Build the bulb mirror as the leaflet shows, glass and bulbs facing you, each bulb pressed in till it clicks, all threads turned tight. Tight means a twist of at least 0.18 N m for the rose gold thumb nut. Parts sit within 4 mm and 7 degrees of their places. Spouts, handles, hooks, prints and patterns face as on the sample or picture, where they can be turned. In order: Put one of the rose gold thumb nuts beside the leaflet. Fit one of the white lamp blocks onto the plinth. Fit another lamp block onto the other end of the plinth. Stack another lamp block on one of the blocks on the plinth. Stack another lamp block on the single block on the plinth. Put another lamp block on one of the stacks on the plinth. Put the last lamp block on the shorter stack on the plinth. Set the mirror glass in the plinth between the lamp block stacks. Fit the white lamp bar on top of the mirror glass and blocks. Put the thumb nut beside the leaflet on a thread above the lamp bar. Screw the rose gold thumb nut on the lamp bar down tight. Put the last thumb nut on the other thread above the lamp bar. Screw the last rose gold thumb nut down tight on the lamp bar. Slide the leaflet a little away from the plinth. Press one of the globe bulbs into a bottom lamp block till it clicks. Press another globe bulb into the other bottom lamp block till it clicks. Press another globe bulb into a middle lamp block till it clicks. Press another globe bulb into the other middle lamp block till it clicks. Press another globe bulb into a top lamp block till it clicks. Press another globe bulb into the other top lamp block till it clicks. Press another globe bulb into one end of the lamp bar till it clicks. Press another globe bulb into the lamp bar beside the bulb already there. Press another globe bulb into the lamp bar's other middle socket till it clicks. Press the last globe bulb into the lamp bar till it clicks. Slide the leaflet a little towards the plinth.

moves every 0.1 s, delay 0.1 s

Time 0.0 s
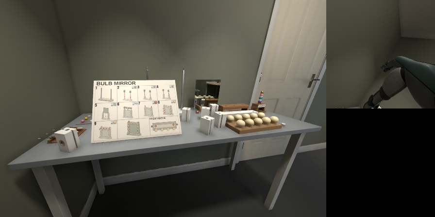C518 R485465281426554541459416536096t515488623i521606624m504606625e563545237 E514517

hold
R500499500
R500497500e500497500
R500493500e501493499
R500490500e501489499
R500487500e501487499
R500484500e501484500
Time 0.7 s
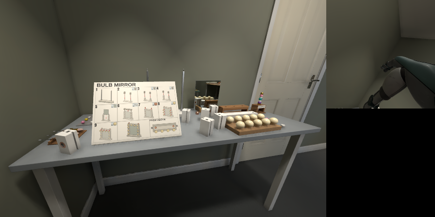C518 R485465281426554541459416536096t515488623i521606624m504606625e562545237 E514517

R500480500e500481500
R500478500e498478501
R500475500e494478504
R500474500e491477506
R500477500e496478502
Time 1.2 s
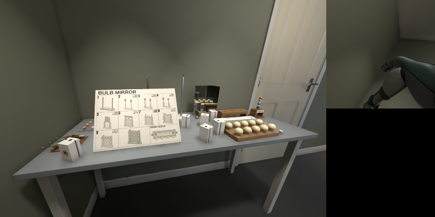C518 R485464281426554541459416536096t515488623i521606624m504606625e561545238 E514517

R501479500e500479500
R500479500e501479500
R499479500e501479500
R500479500e501479499
R501479500e500479500
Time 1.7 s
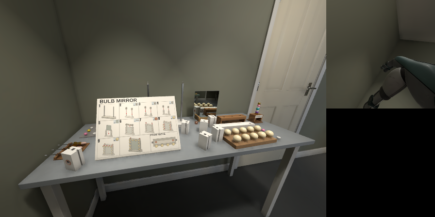C518 R485463281426554541459416536096t515488623i521606624m504606625e560545239 E514517

R500480500e501480499
R500479500e500479500
R500479500e501479499
R500479500e500479500
R500479500e500479500
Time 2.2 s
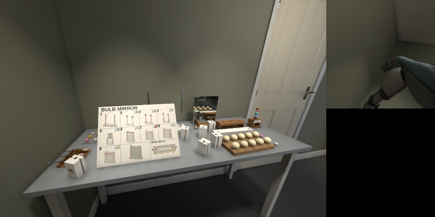C518 R485463281426554541459416536096t515488623i521606624m504606625e560545239 E514517

R500479500e501479500
R500478500e499479500
R501478500e500479500
R500480500e502479499
R500479500e500479500
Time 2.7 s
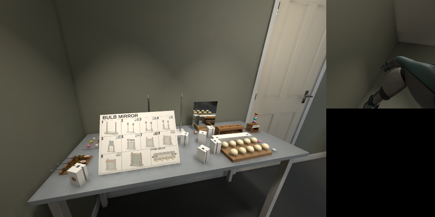C518 R485463281426554541459416536096t515488623i521606624m504606625e560545239 E514517

R500478500e499479501
R500479500e501479500
R500479500e500479500
R500479500e500479500
R500480500e502480499
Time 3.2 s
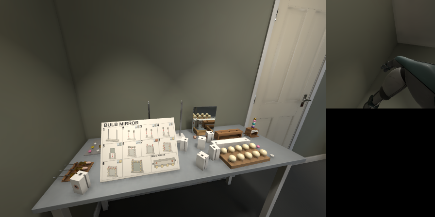C518 R485463281426554541459416536096t515488623i521606624m504606625e560545239 E514517

R501479500e501479500
R500479500e501479499
R499480500e501479499
R500479500e500479500
R501479500e500479500
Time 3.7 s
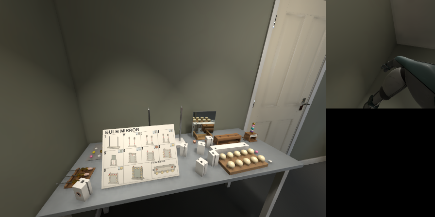C518 R485464281426554541459416536096t515488623i521606624m504606625e560545238 E514517

R500479500e501479500
R500478500e500479500
R500478500e500479500
R500480500e501479499
R500479500e500479500
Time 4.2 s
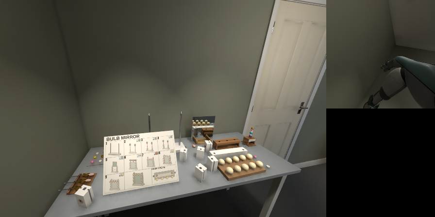C518 R485463281426554541459416536096t515488623i521606624m504606625e560545239 E514517

R500479500e500479500
R500479500e501479499
R501480500e503479498
R501482500e505480497
R500484500e508481495
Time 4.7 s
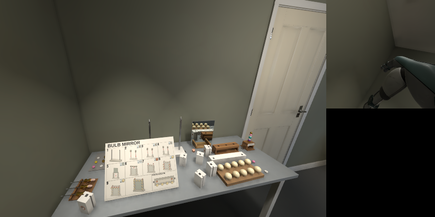C518 R485464281426554541459416536096t515488623i521606624m504606625e560545238 E514517

R500487500e506485496
R500491500e502490499
R500494500e499495500
hold
hold
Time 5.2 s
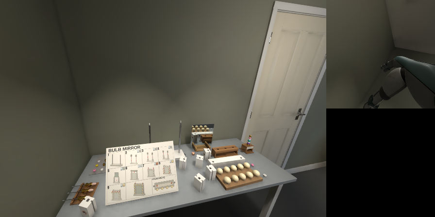C518 R485465281426554541459416536096t515488623i521606624m504606625e563545237 E514517

hold
E499509
E497532
E494562
E492583
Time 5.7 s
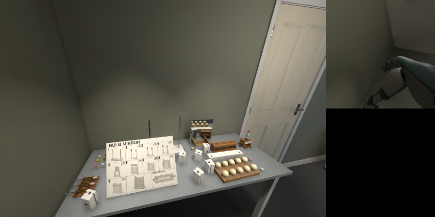C522 R485464281426554540458416536096t515488623i521606624m504606625e563544237 E514521

E492586
E493565
hold
hold
hold
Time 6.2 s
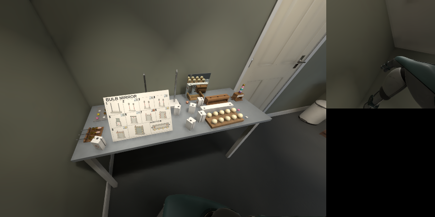C542 R483456283425554537457416534096t515488623i521606624m504606625e562536242 E512541

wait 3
Rt504500500i500499500m500499500
Rt516507501m500485501
Rt516517502i501486503m500483501
Rt513519502i502483504m499486502
Rt508518500i503483503m499483499
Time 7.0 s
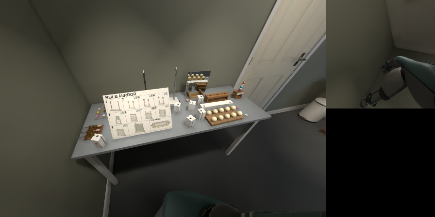C542 R483456283424554537457416534089t527494624i521602625m504595626e562536242 E512542

Rt506515499i502483501m500484498
Rt506511498i500483500m500484497
Rt506507498i499483499m501484496
Rt507503498i498483498m501485495
Rt508501498i498484497m501485494
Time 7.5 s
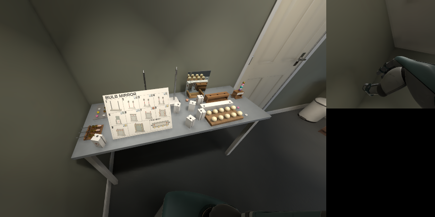C542 R483456283424554537457416534041t538517624i523574628m504572624e562536242 E512542

Rt508500498i498484495m500486493
Rt508500498i499484494m500488494
Rt508500498i499486494m500489495
Rt508501498i499489494m501490496
R500498500t507501497i499492495m501490495
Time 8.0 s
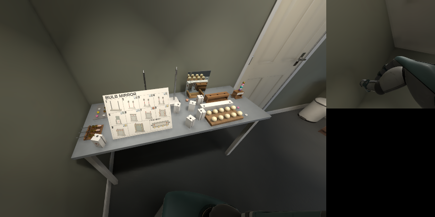C542 R483456283424554537457416534017t550518621i521549621m504551615e562536242 E512542

R500495500t507501497i499495496e500495500
R500492500t507501497i500496496e502491499
R501489500t507500497i500497496m500498499e502488499
R500486500t507501497e501485499
R499482500t507501497i500499498e501482500
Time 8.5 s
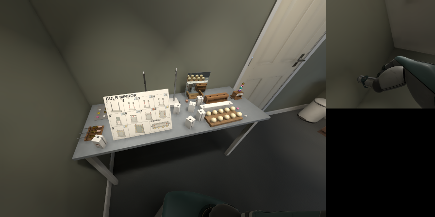C542 R483456283424554537457416534006t561519616i520539614m505541610e562536242 E512542

R500479500t506501497e500479500
R501477500t506501496e497478502
R500474500t506501496e492478505
R500475500t506501496e493478504
R500477500t506501496e497479502
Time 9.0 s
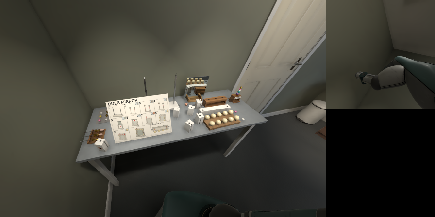C542 R483455283424554537457416534004t571520611i520538612m505540610e560535243 E512542

R501479500t506501496e501479500
R500478500t506502496e500479500
R499478500t506502496e500478500
R500479500t506502496e500479500
R501480500t506502496e502480499
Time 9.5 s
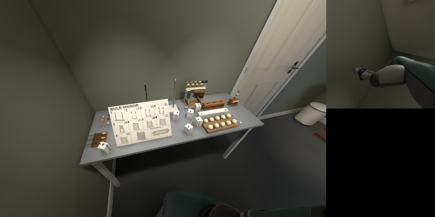C542 R483454283424554537457416534002t581522605i520538612m505540610e559535244 E512542

R501479500t505502496e500479500
R500480500t504502496e501479499
R499481500t504502496e502480499
R500479500t503501497e499479501
R500478500e498479501
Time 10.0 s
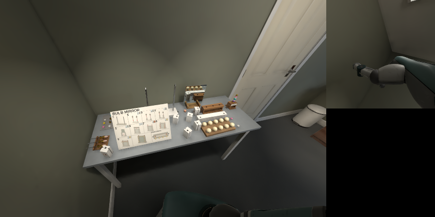C542 R483454283425554537457416534000t588525599i520538612m505540610e560535244 E512542

R500479500t502501497e501479500
R500480500t503501497e503479498
R501478500t504502495e500479500
R500478500t506502494e500479500
R499478500t506503493e499478501
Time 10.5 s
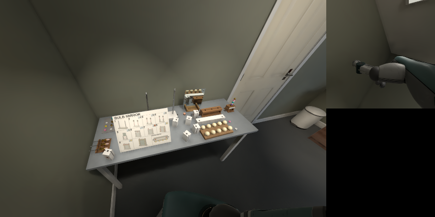C542 R483454283424554537457416534000t592527594i520538612m505540610e559535244 E512542

R500479500t506503493e500479500
R501480500t505504493e501480499
R501480500t505504492e502480499
R500478500t506505490e499479500
R500479500t507506488e501479500
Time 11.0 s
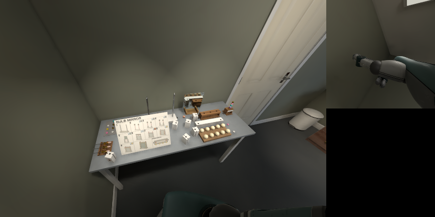C542 R483454283425554537457416534000t601532583i520538612m505540610e559535244 E512542

R500479500e500479500
R500480500e502480499
R500480500e501479499
R500479500t500500499e500479500
R500479500e500479500
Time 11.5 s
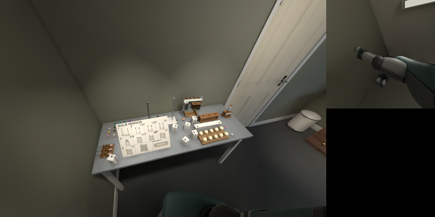C542 R483454283424554537457416534000t608538572i520538612m505540610e560535244 E512542

R500478500e499479501
R500479500e501479500
R500480500e502479499
R501479500e500479500
R501479500t500501500e500479500
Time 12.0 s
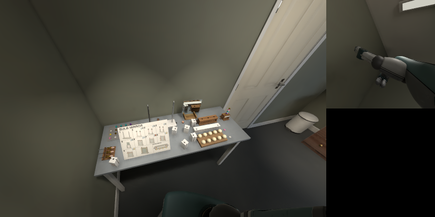C542 R483454283425554537457416534000t608537571i520538612m505540610e560535243 E512542

R500479500e500479500
R500479500e500479500
R500480500e501480499
R500482500e505481497
R500485500e510482494
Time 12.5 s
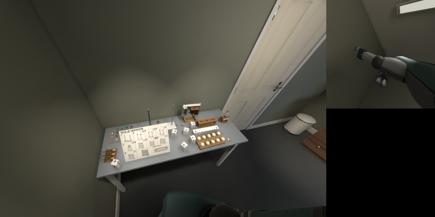C542 R483454283425554537457416534000t608538571i520538612m505540610e560535244 E512542

R501489500e507486496
R501493500e502492499
R500496500e499497501
hold
hold
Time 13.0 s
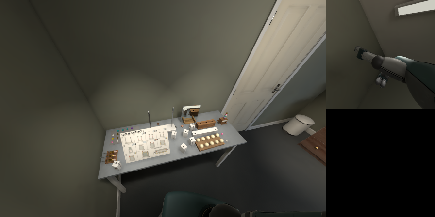C542 R483456283425554537457416534000t608538571i520538612m505540610e562536242 E512542

hold
R502501501499501499500
R503504504498502498500
R506509508496504496500
R510514511495506494500
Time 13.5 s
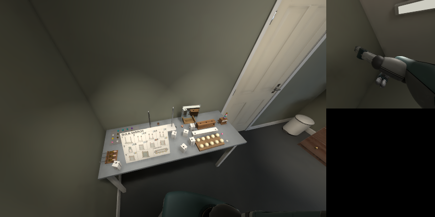C542 R484457284426555537456417536000t608538571i520538612m505540610e562536242 E512542

R515519514493509492500
R518523517490511491500
R518525519489512491500
R518526520489512491500
R519527520489513491500
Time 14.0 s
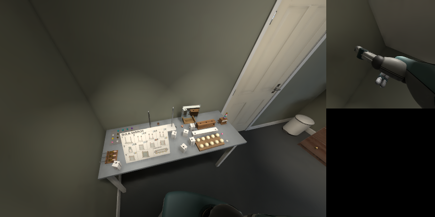C542 R491468291441570539453430555000t608538571i520538612m505540610e561536240 E512542

R520527520488513492500
R520527519488513492500
R520527520488513493500
R520527520488513494500
R521528520488513494500
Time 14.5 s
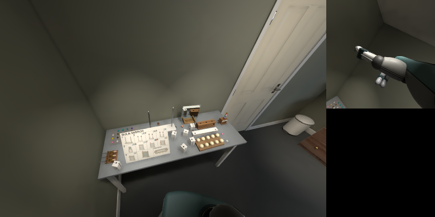C542 R502483301460585533460451578000t608538571i520538612m505540610e558536237 E512542

R522528520488514494500
R522529520488514495500
R522530520487514496500
R523530520487514496500
R524531520488514497500
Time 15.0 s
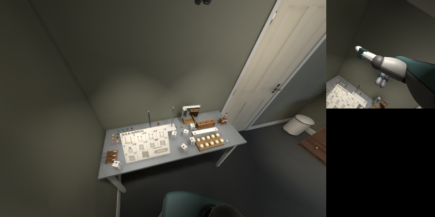C542 R513500311474595520479475594000t608538571i520538612m505540610e555536235 E512542

R525533520488514497500
R526534519488514498500
R527535518488514498500
R529537518488514499500
R530538518488515500500
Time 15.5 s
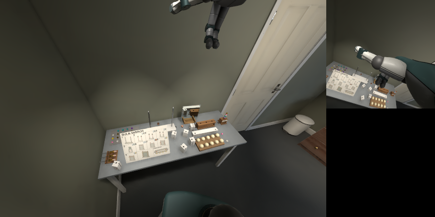C542 R526518321481598503503498600000t608538571i520538612m505540610e551536234 E512542

R531540517489515500500
R532542516490515501500
R532543514490514501500
R533544512491514501500
R533545511492514502500
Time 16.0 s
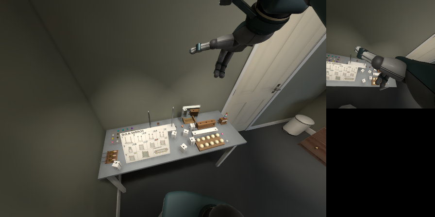C542 R541540329477597488530519594000t608538571i520538612m505540610e548536234 E512542

R533545508493514502500
R533545507494514502500
R532545507495514502500
R532546506495513502500
R532546506495513502500
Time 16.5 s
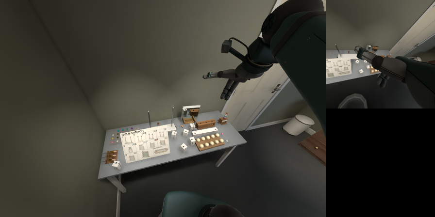C542 R556564333469593482552532579000t608538571i520538612m505540610e545536235 E512542

R533546505495513502500
R532545504495513502500
R532546504496513502500
R532546504496512502500
R531546503496512502500
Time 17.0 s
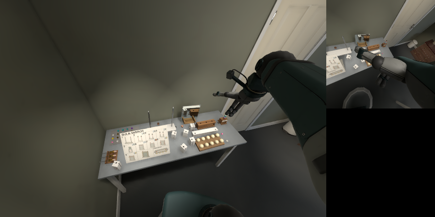C542 R571589336460590482567542561000t608538571i520538612m505540610e544535242 E512542

R531546503496512502500
R531546502497512502500
R530546502497511502500
R530546501497511502500
R530546502497511502500
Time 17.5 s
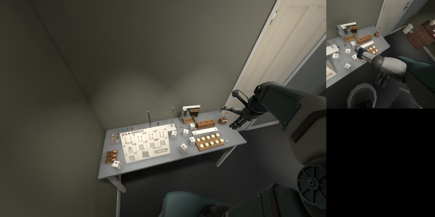C542 R587614338452586485576550542000t608538571i520538612m505540610e550534255 E512542

R529546502497511502500
R529546501497511502500
R529546501498511502500
R528546501498511502500
R527546500498510502500
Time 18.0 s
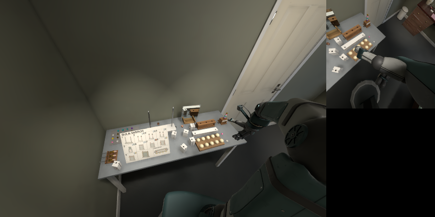C542 R602638339445583490580556522000t608538571i520538612m505540610e562538271 E512542

R526544500498509502500
R523537501498508502500
R518530501499507501500
R511520500500504500500
R506512499500502500500
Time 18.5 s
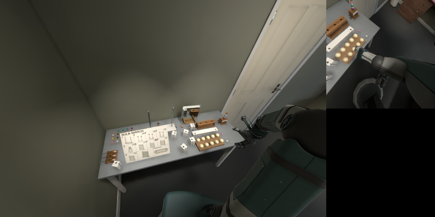C542 R614660339440580496580560506000t608538571i520538612m505540610e576546283 E512542

R503505500
hold
hold
hold
hold
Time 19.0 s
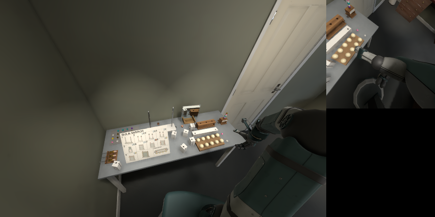C542 R616663340440580497580560504000t608538571i520538612m505540610e579548285 E512542

hold
B502500504
B508500515
R500500500 B516500532
R499501502 B524501548
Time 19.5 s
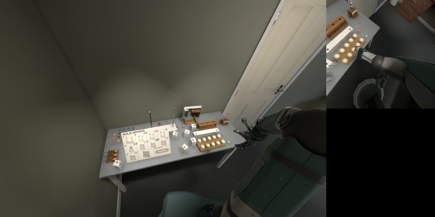C542 R616663340440580497580560505000t608538571i520538612m505540610e579548285 E512542

B531502560
R499500502 B535502567
B536502568
B535502567
B532502562
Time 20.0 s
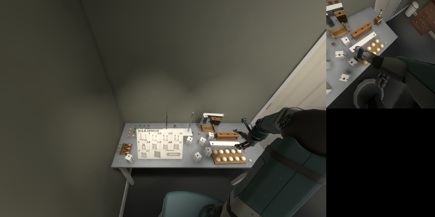C542 R616663340440580497580560505000t608538571i520538612m505540610e579548282 E512542

B526501552
B519501537
B511501521
B506500507
R501500498 B512500499
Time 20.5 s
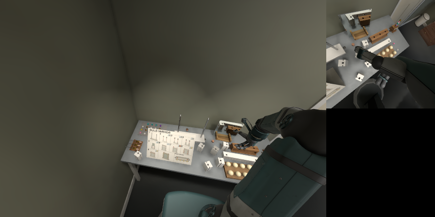C542 R616663340440580497580560505000t608538571i520538612m505540610e579548284 E512542

R501500499 B525500498
B540500499
R501502505 B551500500
B558500500
B560500500
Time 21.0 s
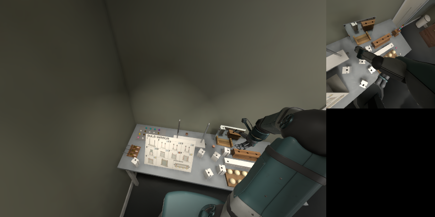C542 R616663339440580497580560505000t608538571i520538612m505540610e578548282 E512542

B559500500
B554500500
B546500500
B534500500
B520500501
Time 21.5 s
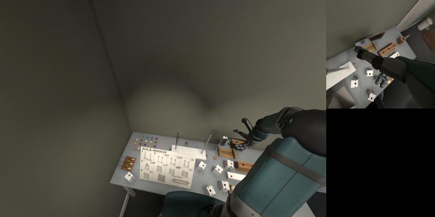C542 R616663339440580497580560504000t608538571i520538612m505540610e578548282 E512542

hold
hold
hold
hold
hold
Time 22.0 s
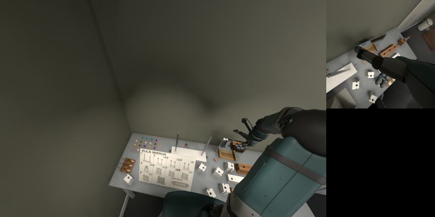C542 R616663340440580497580560505000t608538571i520538612m505540610e579548286 E512542

E495504
E474518
E443539
E414558
E401566
